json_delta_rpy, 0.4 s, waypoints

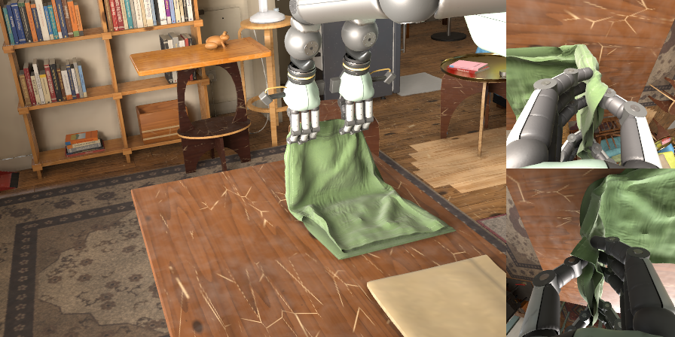R 368 -201 985, 1 -24 -97, -2 97 -24, 5, tips 0 -10 143, 23 9 145, 0 13 146, -23 8 145. L 497 -199 985, 1 -23 -97, 1 -97 23, 3, tips 0 9 144, 23 -6 145, 0 -12 147, -23 -6 145. Base. Camera 933 1065 1509, -23 -88 -41, -96 28 -8

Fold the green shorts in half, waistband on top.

{"right": {"position": {"x": 0.0, "y": 3.0, "z": -2.0}, "rotation": {"roll": -0.2, "pitch": -0.1, "yaw": 0.0}, "grip": 0.00, "thumb": {"thumb_x": 0.0, "thumb_y": 6.9, "thumb_z": -3.0}, "index": {"index_x": 0.0, "index_y": -2.4, "index_z": -0.9}, "middle": {"middle_x": 0.0, "middle_y": -6.6, "middle_z": -2.1}, "ring": {"ring_x": 0.0, "ring_y": -0.9, "ring_z": -0.9}}, "left": {"position": {"x": 0.0, "y": 2.8, "z": -2.2}, "rotation": {"roll": -0.3, "pitch": 0.1, "yaw": 0.0}, "grip": 0.00, "thumb": {"thumb_x": 0.0, "thumb_y": -6.8, "thumb_z": -3.3}, "index": {"index_x": 0.0, "index_y": 1.5, "index_z": -0.7}, "middle": {"middle_x": 0.0, "middle_y": 7.3, "middle_z": -2.3}, "ring": {"ring_x": 0.0, "ring_y": 2.0, "ring_z": -1.3}}}
